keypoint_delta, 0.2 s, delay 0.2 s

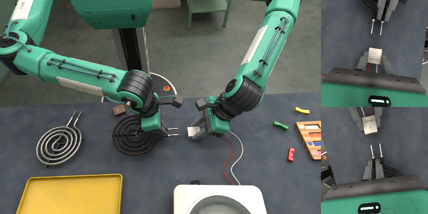R -21 577 331, 28 96 1, 4 -1 -100, 7. L 89 596 332, -50 86 -2, -4 0 100, 34. Camera 614, -4 81 59, 100 5 0

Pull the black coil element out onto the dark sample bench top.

R489513489499499492499499506 L500500500501501467498501533
